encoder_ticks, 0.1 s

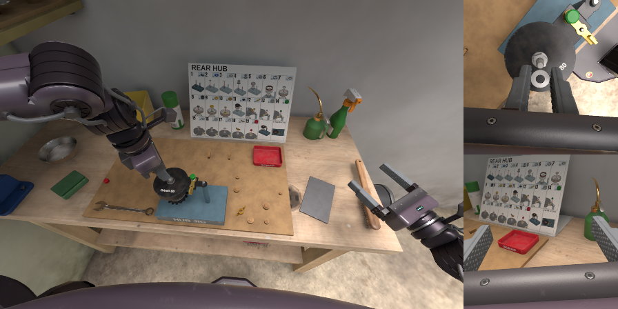R joints 38 107 -100 124 53 23 -109, 415 -333 214, 86 51 0, 51 -86 0, 110. L joints 134 61 -121 132 -74 18 -74, 385 205 220, 9 -13 -99, -80 -60 0, 21. Torso joints 797. Base. Camera 130 5 623, 63 5 -78, 8 -100 0
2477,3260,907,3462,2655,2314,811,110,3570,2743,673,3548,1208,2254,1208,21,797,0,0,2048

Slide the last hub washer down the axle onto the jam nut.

2477,3260,907,3462,2655,2314,812,110,3567,2738,674,3546,1210,2254,1210,15,797,0,0,2048
